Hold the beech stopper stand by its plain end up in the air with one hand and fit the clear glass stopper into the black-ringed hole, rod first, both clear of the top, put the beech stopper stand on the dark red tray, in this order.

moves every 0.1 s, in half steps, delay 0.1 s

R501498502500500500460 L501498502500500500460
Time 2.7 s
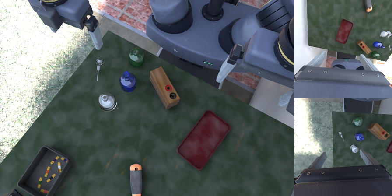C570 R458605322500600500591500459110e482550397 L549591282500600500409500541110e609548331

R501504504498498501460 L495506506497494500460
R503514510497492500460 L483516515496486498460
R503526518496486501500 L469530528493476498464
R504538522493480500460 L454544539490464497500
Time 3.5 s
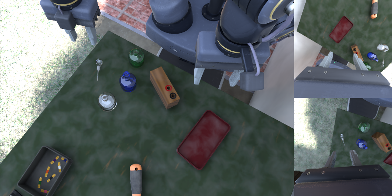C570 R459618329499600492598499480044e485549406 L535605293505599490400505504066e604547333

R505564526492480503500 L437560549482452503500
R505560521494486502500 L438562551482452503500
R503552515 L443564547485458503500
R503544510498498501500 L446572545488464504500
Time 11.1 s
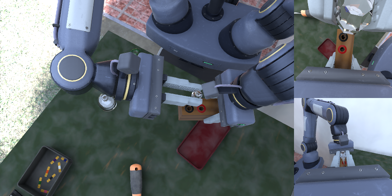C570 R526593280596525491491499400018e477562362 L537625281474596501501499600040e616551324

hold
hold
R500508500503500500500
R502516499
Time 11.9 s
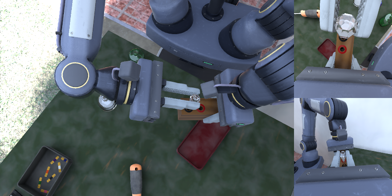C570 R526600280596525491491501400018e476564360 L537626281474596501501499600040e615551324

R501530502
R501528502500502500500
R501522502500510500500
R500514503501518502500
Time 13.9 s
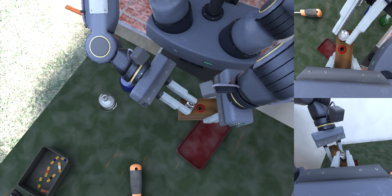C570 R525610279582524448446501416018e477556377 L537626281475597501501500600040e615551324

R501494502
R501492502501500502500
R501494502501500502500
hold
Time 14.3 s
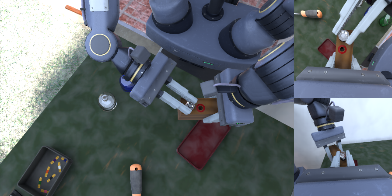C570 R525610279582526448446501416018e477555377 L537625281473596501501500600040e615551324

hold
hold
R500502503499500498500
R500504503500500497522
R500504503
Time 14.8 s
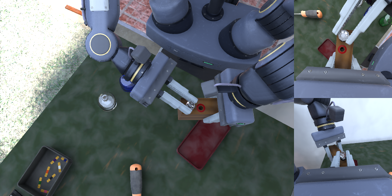C570 R525610279582526448446501416018e478555378 L537626281474596501501500600040e616551325

hold
R500500503
hold
hold
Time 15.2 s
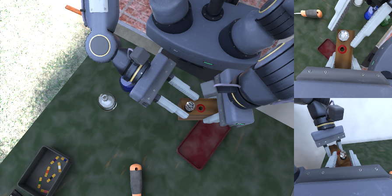C570 R525610279582525448446502416040e477555377 L537626281474596501501500600040e615551325

R500498503
R490494510
R476488518
R459480528
R447474536
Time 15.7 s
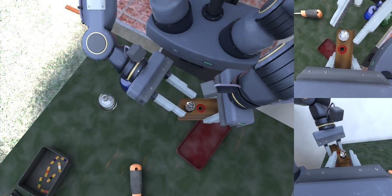C570 R523609281582525448446501416040e477555379 L537626281474596501501500600040e615551325

R436470542
R435470543
R442474540
R454480532
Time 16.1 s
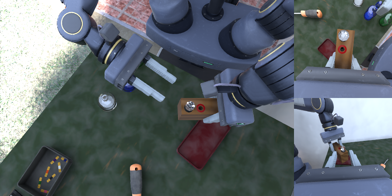C570 R509603289582526448446501416040e477553389 L537626281474596501501500600040e615551325

R465484523
R477488517
R490492510
hold
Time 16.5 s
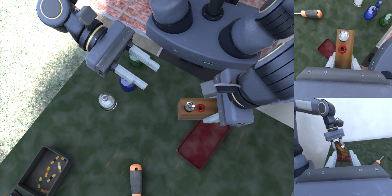C570 R502600293582526448446501416040e477552391 L537626281474596501501500600040e615551324

hold
R501500502
L501498502500498500500
L505498496500490500500
L508500491500478500500
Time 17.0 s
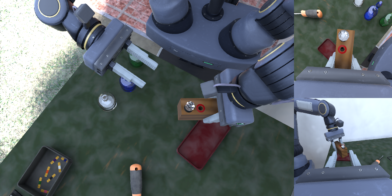C570 R502600294582525448446502416040e477552392 L537626281474597500498499600040e615551325

L514504485500462497500
L516506481500450497500
L517506475500444497500
L518506477500442500500
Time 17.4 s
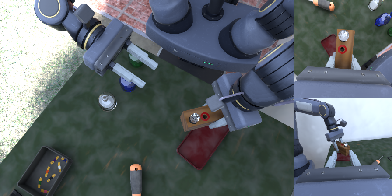C570 R502600294582525448446502416040e477552392 L540627277477597493466499594040e615551326

L519510476498442501500
L518518477497442502500
L516542478497448502500
L513566483500458503500
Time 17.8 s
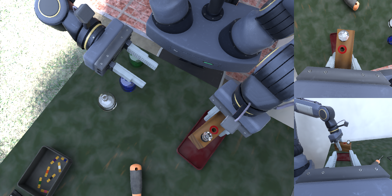C570 R502600294582525448446501416040e477552392 L543632271481597483432500573040e614550327

L508576491500476503500
L503574498498490501500
L501554502
L502538503
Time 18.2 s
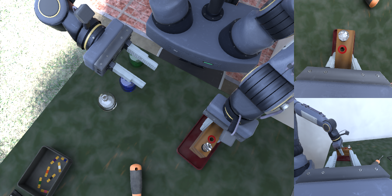C570 R502600294582525448446502416040e477552392 L544647270482596480424499565040e609552323

L502518503
L501506502
hold
hold
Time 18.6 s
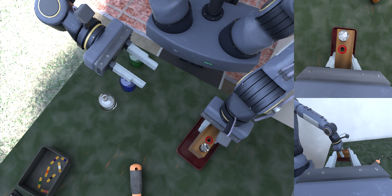C570 R502600294582525448446502416040e477552392 L544650270482596480424499565040e608552322

L501504502
L501512502
L501516502
L501516502500500500500
L501512502
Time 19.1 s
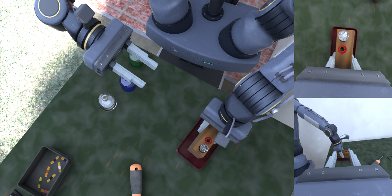C570 R502600294582525448446502416040e477552392 L544653270482596480424499565040e607553320

L501508502
hold
hold
L501500502
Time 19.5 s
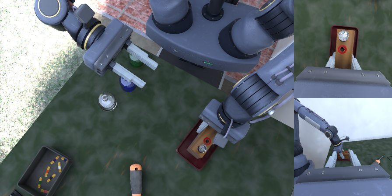C570 R502600294582525448446501416040e477552392 L544654270482596480424500565040e607553320

hold
L501502502500500500520
hold
hold
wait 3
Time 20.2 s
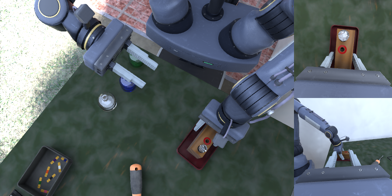C570 R502600294582525448446502416040e477552392 L544655270483596480424500565060e606553320

L503494500
L504482502
L504464505
L506442508
L508422511
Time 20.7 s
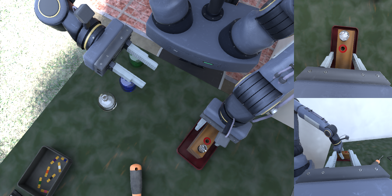C570 R502600294582525448446502416040e477552392 L545650271482596480424500565060e609552323

L508410511
L510410510
L509420508
L507432510
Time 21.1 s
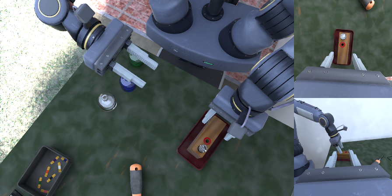C570 R502600294582525448446502416040e477552391 L547632272482596480424500565060e616549330

L505450506
L504466505
L502482503
hold
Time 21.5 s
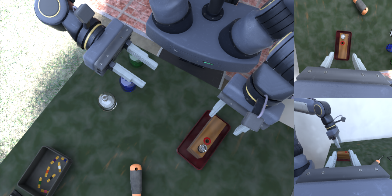C570 R502600294582525448446501416040e477552391 L547623273482596480424500565060e618549332

hold
hold
hold
hold
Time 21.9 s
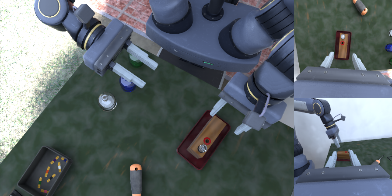C570 R502600294582525448446502416040e477552391 L547623273482596480424500565060e618549332

hold
hold
hold
hold
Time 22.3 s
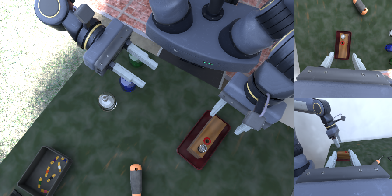C570 R502600294582525448446502416040e477552391 L547623273482596480424500565060e618549332

done
